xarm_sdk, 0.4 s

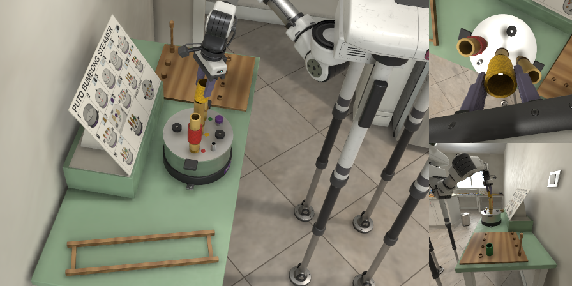R 594 172 330, 14 10 -99, 59 -81 0, 42. Base. Camera 437 1314 1481, 6 -63 -77, -99 -16 5
arm.set_servo_cartesian([594.1, 172.2, 330.0, -180.0, -9.9, 35.9])
arm.set_gripper_position(324)
base.move(0.0, 0.0, 0.0)

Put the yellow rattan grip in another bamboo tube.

arm.set_servo_cartesian([597.8, 174.8, 322.4, -180.0, -10.0, 35.8])
arm.set_gripper_position(248)
base.move(0.0, 0.3, 0.0)
